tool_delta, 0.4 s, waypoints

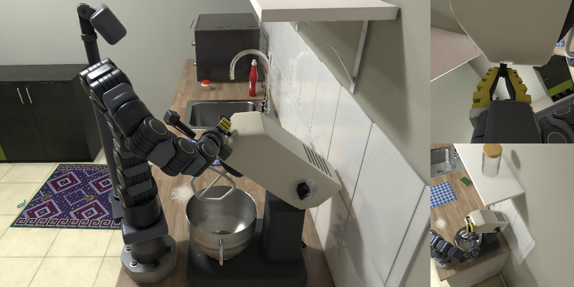R 4 357 648, 23 17 96, -62 78 1, 6. Camera 819, -1 52 85, 100 2 0

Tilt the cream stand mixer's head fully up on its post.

R518444506494511521494
